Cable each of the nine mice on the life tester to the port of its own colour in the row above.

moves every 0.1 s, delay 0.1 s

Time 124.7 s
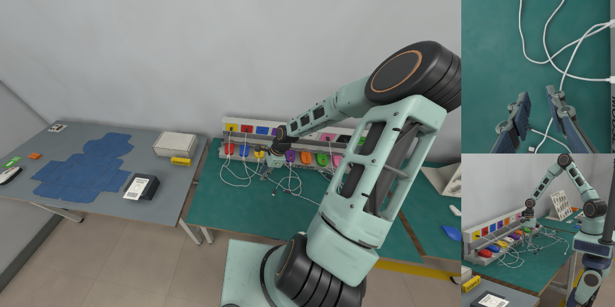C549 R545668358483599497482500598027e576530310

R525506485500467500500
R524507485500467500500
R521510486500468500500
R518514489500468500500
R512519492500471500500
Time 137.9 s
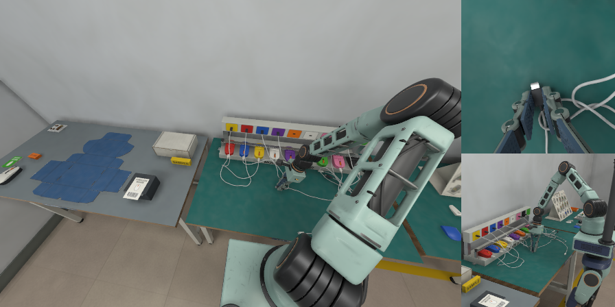C549 R569687353482598501508500600015e589541311

hold
R497500500
R491497500
R481492498500498500500
R474489495500497500500
R468492489500494500500
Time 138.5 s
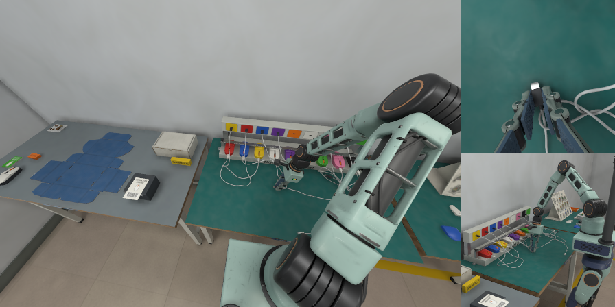C549 R563685353483598501506500600015e584538312

R463497483500492500500
R460499480500491500500
R459500479499490500500
R459500479499490501500
R460500480500490501500
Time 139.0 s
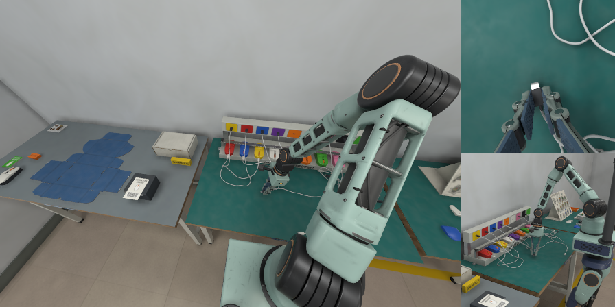C549 R543683343483599498490500600015e570533316

R460500479500490500500
R460500479499490500500
R460500479499490500500
R461500480500491501500
R464501482500492501500
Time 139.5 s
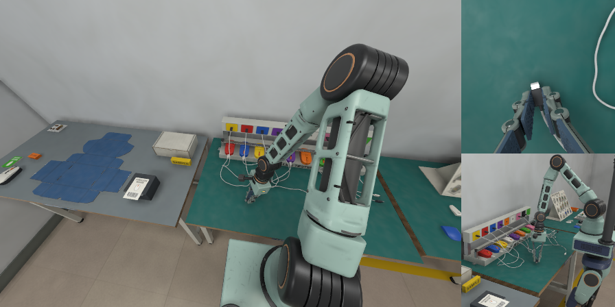C549 R521683332484599495472500596015e551530321

R469501484500493500500
R476502488500496500500
R481503491500498500500
R483504492
R483504492
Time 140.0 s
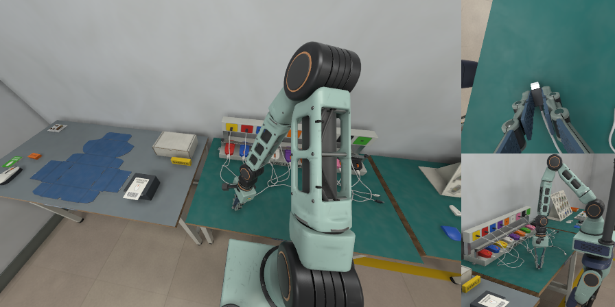C549 R507684325484599494463500593015e536530322

R483504492
R485505494
R492505497
R499504500
hold
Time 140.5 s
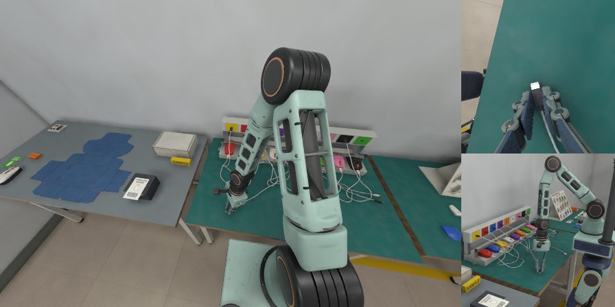C549 R500687322484599494463500593015e529532323

hold
hold
hold
R505501502
R508501503500500500510
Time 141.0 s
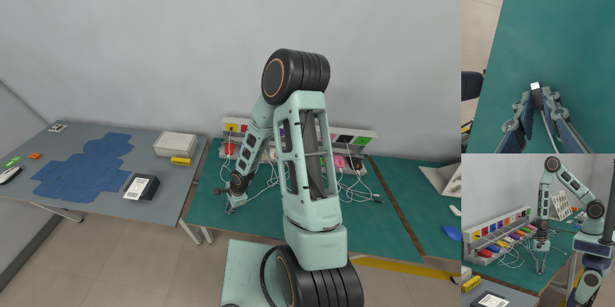C549 R500687322484598494463500593015e529532323

R507501503500500500507
hold
hold
hold
R503500502
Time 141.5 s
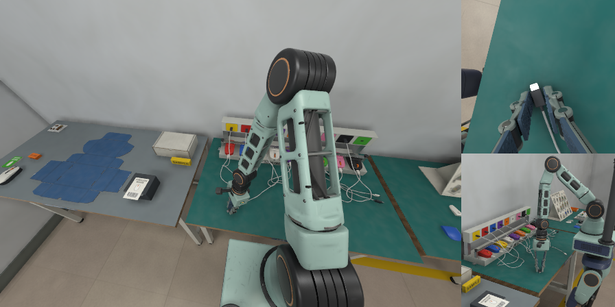C549 R502687323483598494463500593022e531532324

R505500502
R504500502
R502501500
R500503500
R500504500
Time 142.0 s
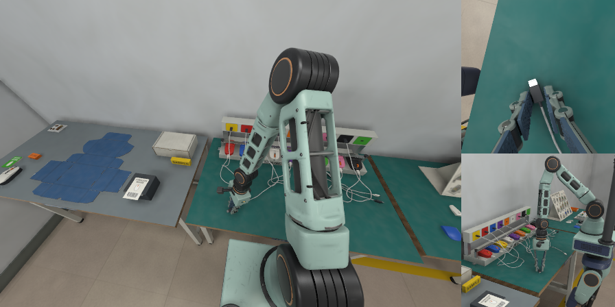C549 R503687324484598494463500593022e532532324

R500505500
R500505500500500500490
R500505500500500500490
R500505500500500500490
hold
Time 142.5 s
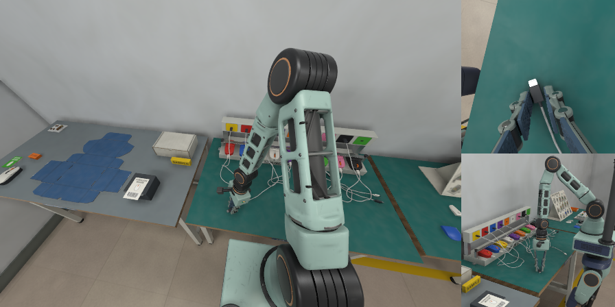C549 R503687324484599494463500593022e532532324

hold
hold
hold
R500504500500500500492
R499504500500500500492
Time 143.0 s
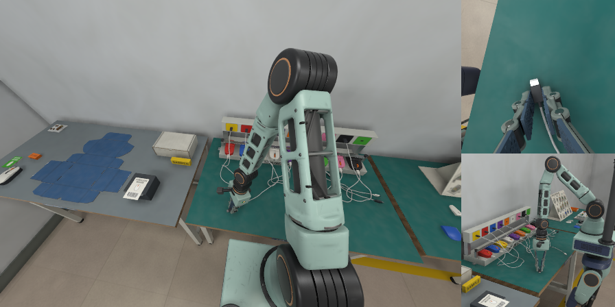C549 R503687324484599494463500593015e532532324

R499504500500500500492
R499504500500500500492
hold
hold
R500498500
R500490501
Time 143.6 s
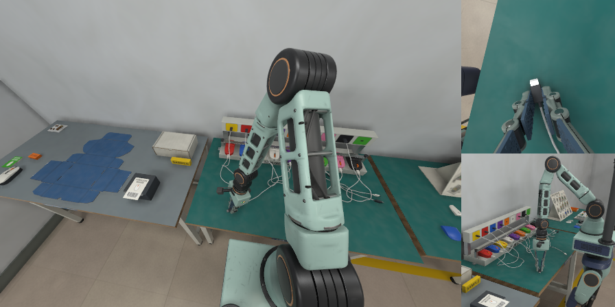C549 R503687324484599494463500593015e532532323

R502476502500502500500
R507467505500505500500
R518468513500513500500
R529473523499522501500
R536477528499528501500
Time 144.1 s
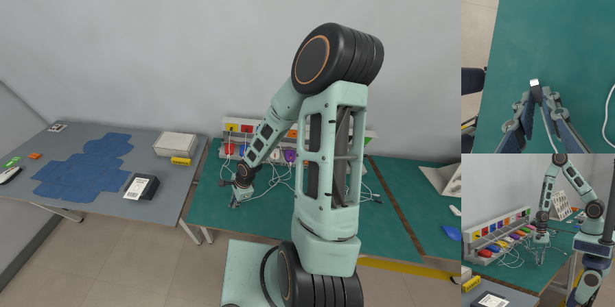C549 R511672329483599497482500598015e546520312

R541478531500530500500
R541479531500531500500
R541478531500531500500
R541478531500530500500
R542478532500530499500
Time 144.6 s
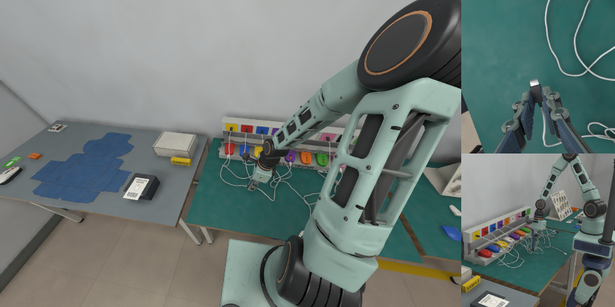C549 R531661344483598506533500594015e559515300

R544480531500530499500
R544482530500529500500
R546485530500527500500e501499498
R549487530500526499500
R549491529500523499500
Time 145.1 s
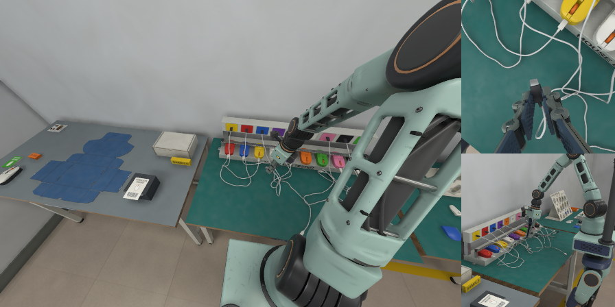C549 R555650361488598513578501563015e561513297

R551493528501522499500
R551495527501520499500
R552496527500520499500
R552497527500519500500
R552497527501519500500
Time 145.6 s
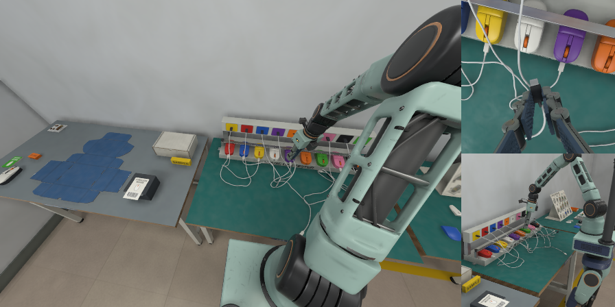C549 R583647376495599516596501527015e568520304

R551496526501519499500
R548497526500518499500
R538499526500515499500
R529500526501513499500
R519502527501510499500
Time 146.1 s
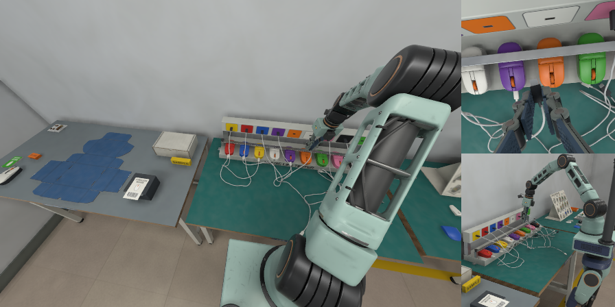C549 R608646390500599517600500495015e573531313

R512503527500508500500
R507504524500506500500
R503503517
R501501508501501499500
hold
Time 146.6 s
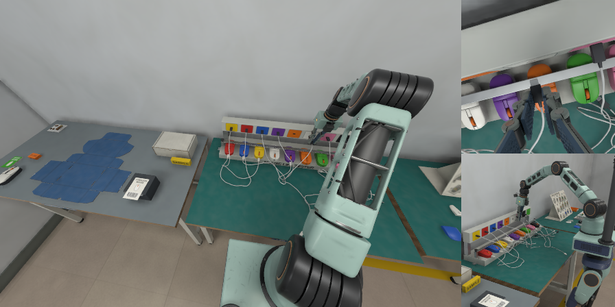C549 R613647402502599517599500484015e574540320

hold
hold
hold
hold
hold
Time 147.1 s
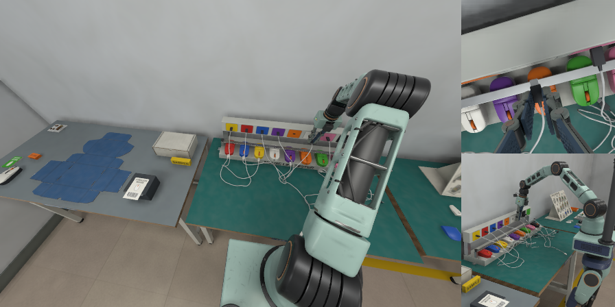C549 R613647402503598517599500484015e574540320

R502500504
R504500507
R504500508
R503499508
R502499508
